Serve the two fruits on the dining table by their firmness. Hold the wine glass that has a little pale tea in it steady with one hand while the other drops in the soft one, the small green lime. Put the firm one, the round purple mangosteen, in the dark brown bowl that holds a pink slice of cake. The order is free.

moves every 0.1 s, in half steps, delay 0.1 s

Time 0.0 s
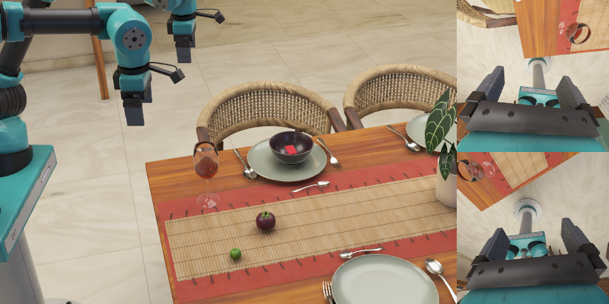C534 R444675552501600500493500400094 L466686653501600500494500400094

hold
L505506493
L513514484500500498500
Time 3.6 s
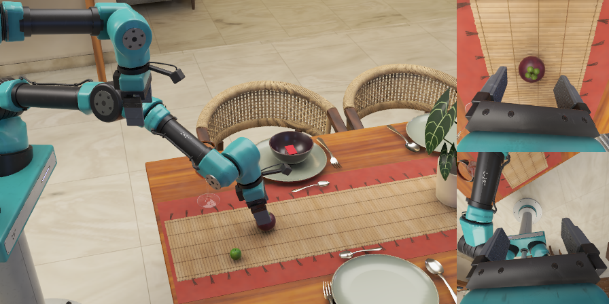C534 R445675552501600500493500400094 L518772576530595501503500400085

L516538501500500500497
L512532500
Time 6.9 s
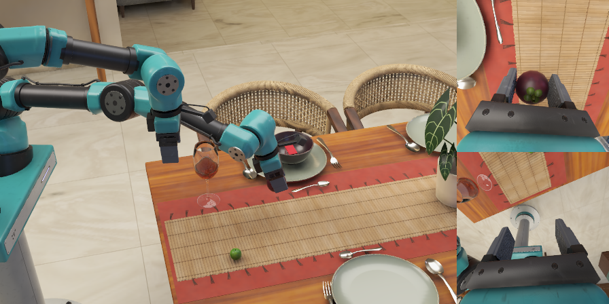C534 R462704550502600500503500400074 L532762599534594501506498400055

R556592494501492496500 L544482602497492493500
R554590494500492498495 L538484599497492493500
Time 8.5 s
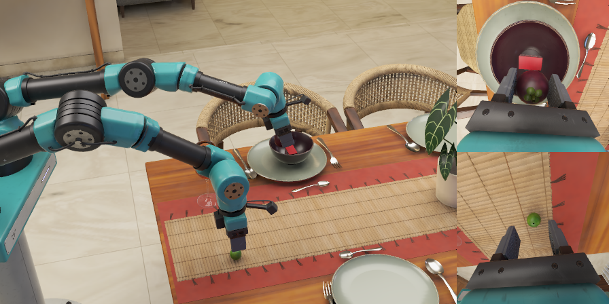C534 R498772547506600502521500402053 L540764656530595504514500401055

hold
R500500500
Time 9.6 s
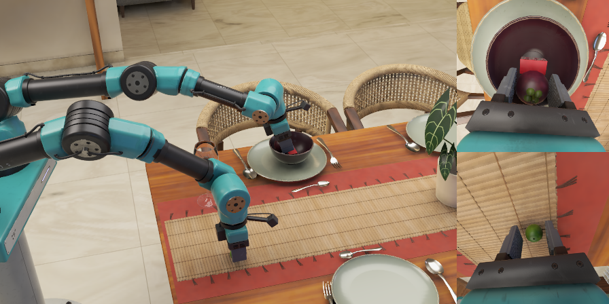C534 R499783547506600502521500402043 L540771658530595504514500401055

R500508500
hold
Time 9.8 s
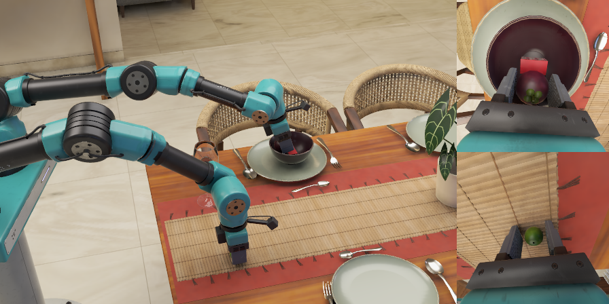C534 R499785547506600502521500402043 L540771658530595504514500401055

hold
R500500500500500500497 L500502498500500500508
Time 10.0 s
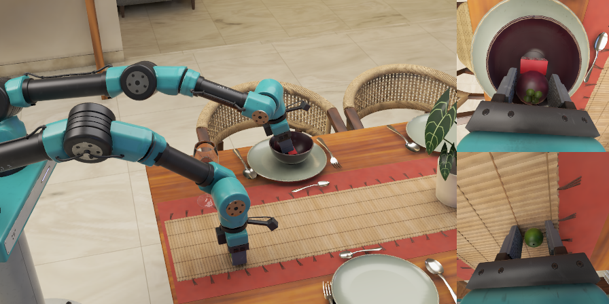C534 R499785547506600502521500402043 L540771658530595504514500401055

R500500500500500500496
hold
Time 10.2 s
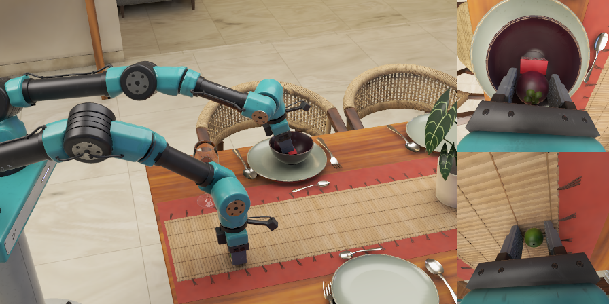C534 R499785547506600502521500402039 L540771658530595505514500401060

R500500500500500500497
hold
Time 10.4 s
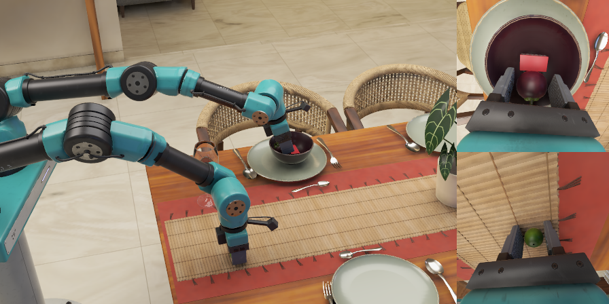C534 R499785547506600502521500402036 L540771658530595504514500401063

R500500500500500500497
hold
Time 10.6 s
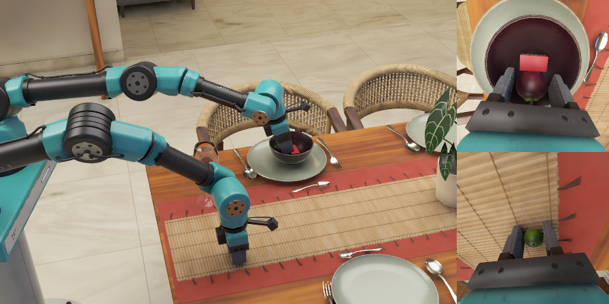C534 R499785547506600502521500402033 L540771658530595504514500401063

R500500500500500500497
hold
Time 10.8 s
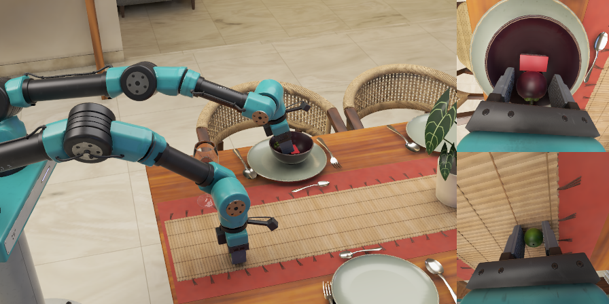C534 R499785547506600502521500402030 L540771658530595504514500401063

R500500500500500500497
hold
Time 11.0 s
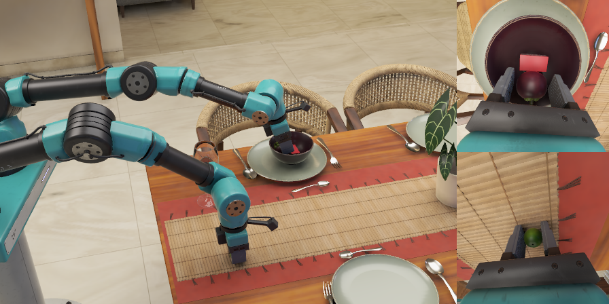C534 R499785547506600502521500402028 L540771658530595504514500401063

hold
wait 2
R499486504500500498500 L498484500
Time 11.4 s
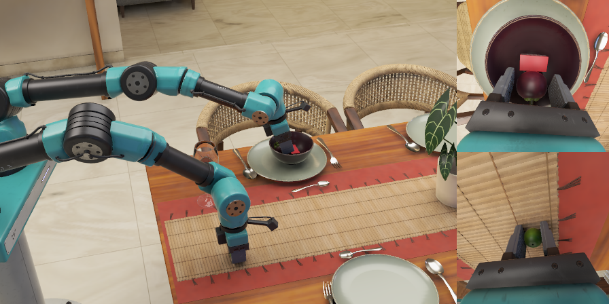C534 R499785547506600502521500402028 L540771658530595504514500401063

R496470509 L494466499500502500505
R495448515500502498500 L484446497498506498500
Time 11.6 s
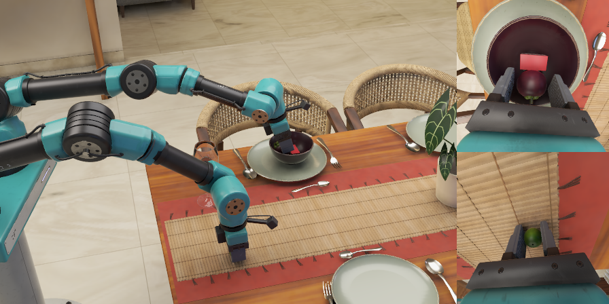C534 R499783547507600502521500402028 L540769658530595504514500401063

R492434519500502498500 L474436495496512497507
R490424522501502496500 L460434494495518495500
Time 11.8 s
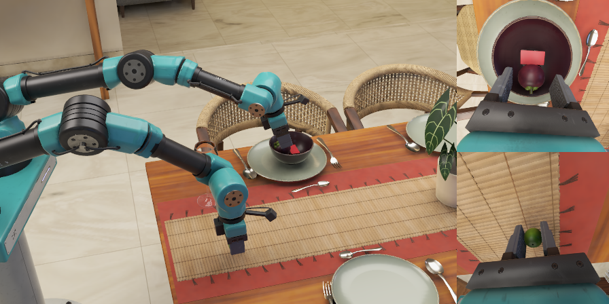C534 R498777549508600502520500402028 L538763657531595503511499401072

R489424526501502496500 L449450490493522493500
R488420530501502496500 L441460487490526488503
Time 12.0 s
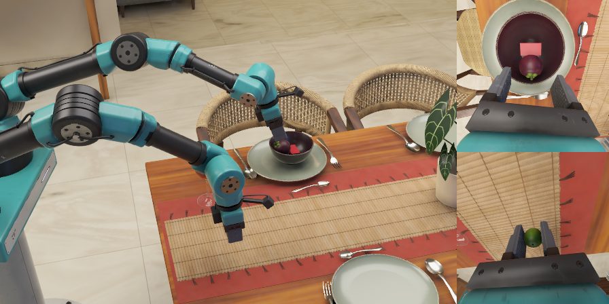C534 R497769552510600502519500402028 L533756656534594498503497400072

R485414538501502496500 L434468483489528484500
R483412546501502494500 L430476483488526479500
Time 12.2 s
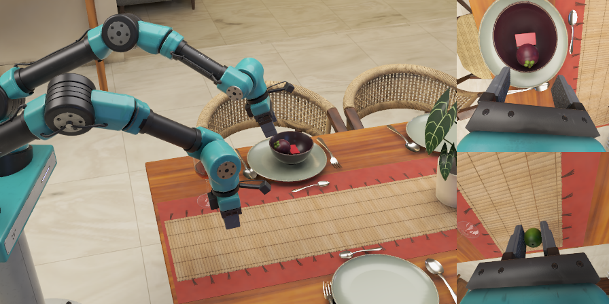C534 R495759556511599502518500402028 L526752654538592491492494401075

R480412551501502494500 L426484482484524477500
R475418556501504494500 L426490484484522475505
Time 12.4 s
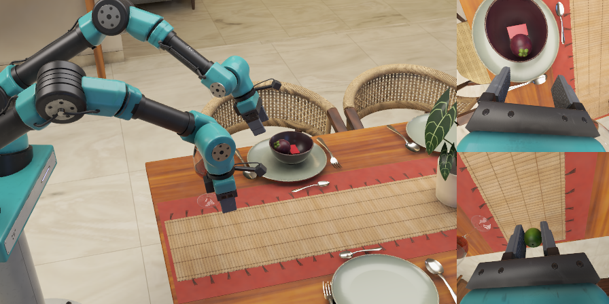C534 R493749561514599503518500402028 L518750652545588483482490402075

R472424564501504494500 L426494484485520473500
R470432570501504492500 L422498481485518473500
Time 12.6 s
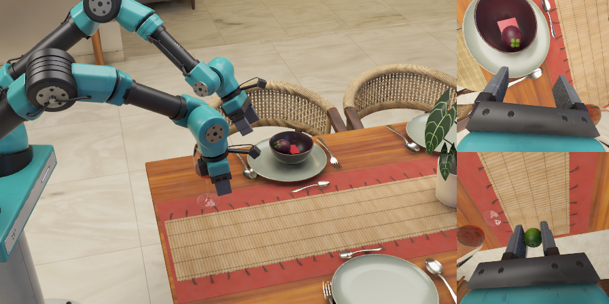C534 R490740568516599503516500401028 L510748650552581474473487405080

R469440576501504492500 L422500483485516471500
R464450583501504492500 L420500481486512469505
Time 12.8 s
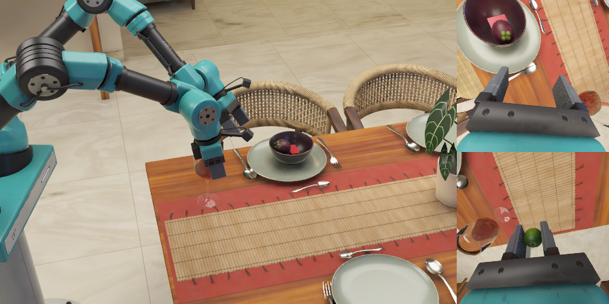C534 R486733576519598503514500401028 L501748648558573465464485408080

R463462587501502492500 L421500477486510469500
R463474585501502492500 L419498476486510467500
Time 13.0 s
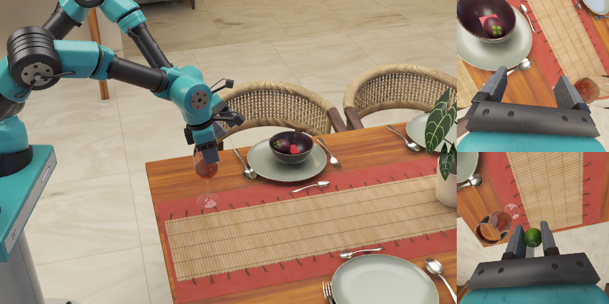C534 R482728585523597503513500401028 L492748646565564459459485410085

R467484579501504494500 L419498476486508467500
R468492571501504494500 L418498470488506465505
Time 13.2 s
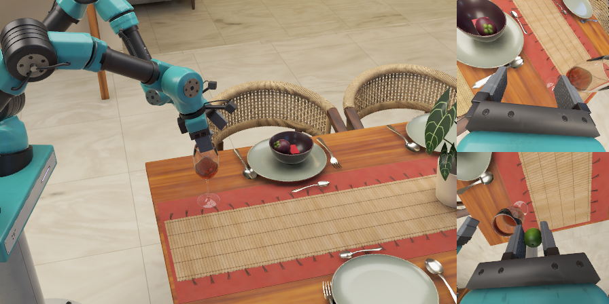C534 R478726594525597503512500401028 L483748644571553454454486412085

R475496558501502494500 L419498464489506463500
R479500545 L423498455491506464500
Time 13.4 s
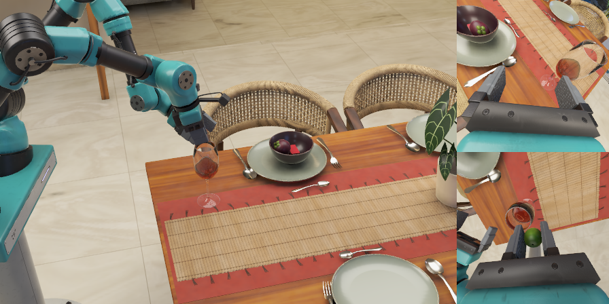C534 R475725602528596503511500401028 L474747640577541451450489414090

R486502530500500498500 L434500443491506464500
R492500519 L449502427492506466503
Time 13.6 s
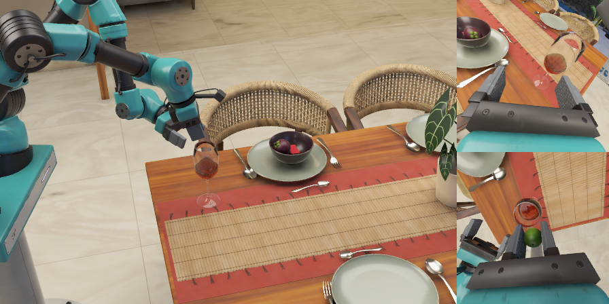C534 R473725606528596503511500401028 L466747635581528448448493415090

L482510421495506473500
L510514425496504481500
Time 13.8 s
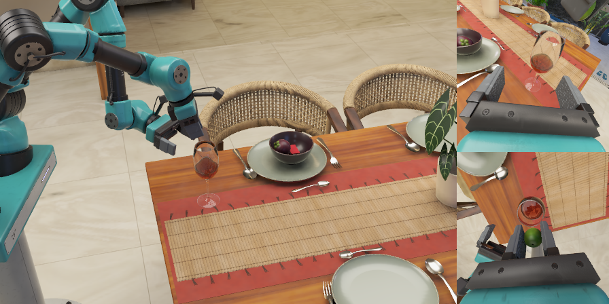C534 R472725608529596503511500401028 L461747627582517446445498416093

L531516445496502491500
L536512462499502496500
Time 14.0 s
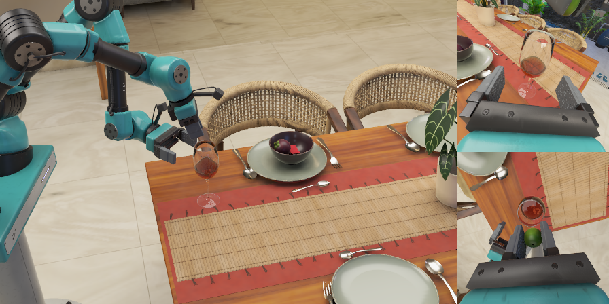C534 R472725608529596503511500401028 L463749619582512445444500417093

L529510477500500498500
L517506485
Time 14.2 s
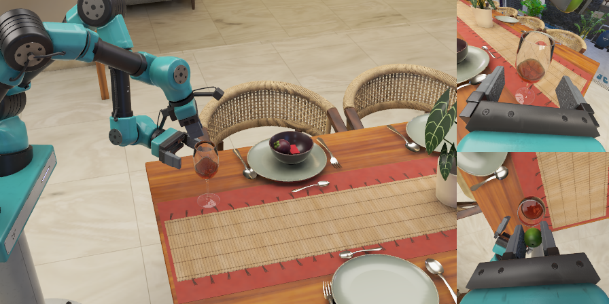C534 R472725608529596503511500401028 L467750616582511444444500417093

L507502495
hold
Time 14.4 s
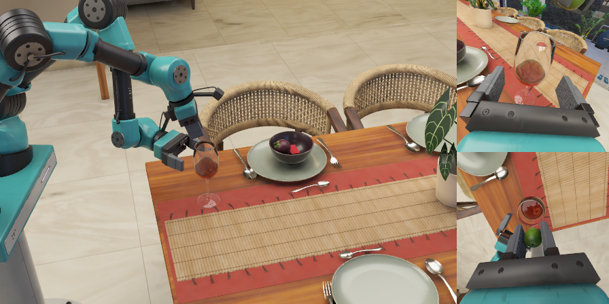C534 R472725608529596503511500401028 L469751615583510445444500417093

hold
hold
L509504494
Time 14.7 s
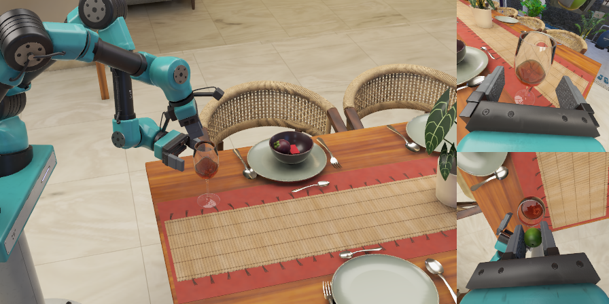C534 R473725608529596503511500401028 L469751615583510445444500417093

L523508486
L533510478
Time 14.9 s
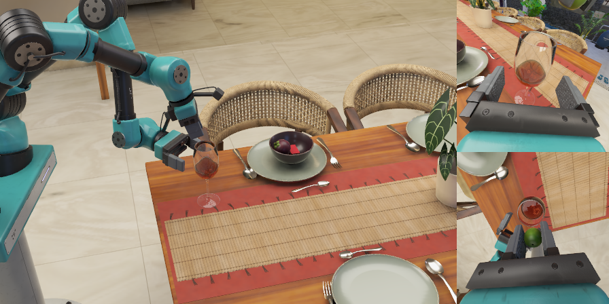C534 R472725608529596503511500401028 L470751614583510445444500417093

L537508475
L533506478
